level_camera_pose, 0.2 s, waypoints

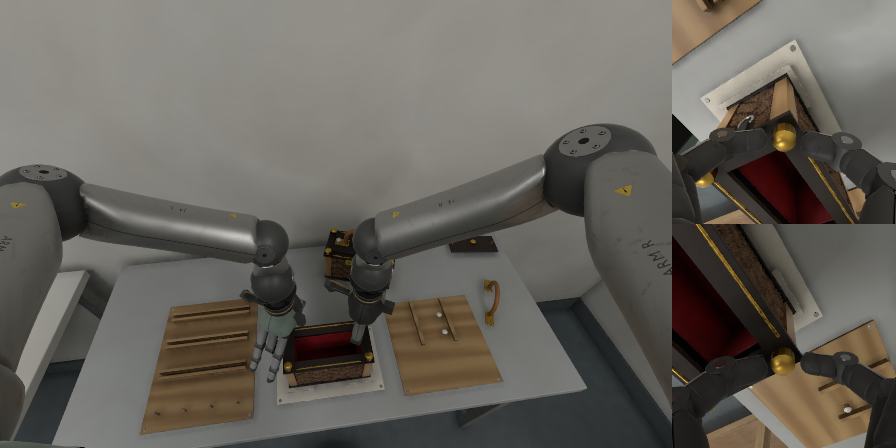R 64 702 307, 0 100 0, 35 0 94, 23, tips 0 -21 129, 23 100 132, 0 20 131, -23 102 129. L -111 703 285, 0 100 0, 46 0 89, 23, tips 0 21 129, 23 -100 132, 0 -19 130, -23 -100 132. Base. Camera 826, 0 75 66, 100 0 0
R516675327500600500535500594023t500500500i500500500m500500500r500500500 L472676321500600500546500589023t500500500i500500500m500500500r500500500 B500500500

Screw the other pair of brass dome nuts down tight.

R516676327500600500535500594017t500504500i500503497m500496499 L472676321500600500546500589018t500496500i500497497m500503500r500497497
